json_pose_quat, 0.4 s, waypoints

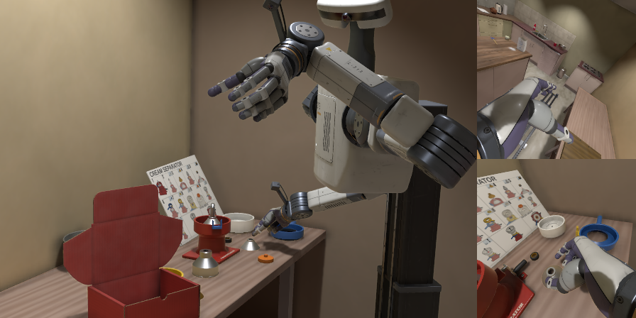R 174 -622 64, 70 -20 -69, -27 -96 0, 29, tips 15 17 124, 15 77 125, 6 44 74, -10 40 66, -21 39 60. L 447 512 626, 87 16 -46, 19 -98 1, 96, tips 15 12 123, 21 -106 124, 4 -106 125, -13 -107 122, -28 -104 102. Base. Camera 596 1618 723, -15 -97 -18, -99 15 3
{"right": {"position": [0.174, -0.622, 0.064], "rotation": [0.055, 0.910, -0.127, 0.390], "gripper": 0.029, "thumb": [0.015, 0.017, 0.124], "index": [0.015, 0.077, 0.125], "middle": [0.006, 0.044, 0.074], "ring": [-0.010, 0.040, 0.066], "little": [-0.021, 0.039, 0.060]}, "left": {"position": [0.447, 0.512, 0.626], "rotation": [0.042, -0.851, -0.083, -0.517], "gripper": 0.096, "thumb": [0.015, 0.012, 0.123], "index": [0.021, -0.106, 0.124], "middle": [0.004, -0.106, 0.125], "ring": [-0.013, -0.107, 0.122], "little": [-0.028, -0.104, 0.102]}, "base": [0.000, 0.000, 0.000]}

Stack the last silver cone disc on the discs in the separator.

{"right": {"position": [0.173, -0.622, 0.060], "rotation": [0.055, 0.910, -0.125, 0.391], "thumb": [0.015, 0.016, 0.124], "middle": [0.006, 0.044, 0.073], "little": [-0.021, 0.039, 0.059]}, "left": {"position": [0.448, 0.512, 0.625]}, "base": [0.000, 0.000, 0.001]}
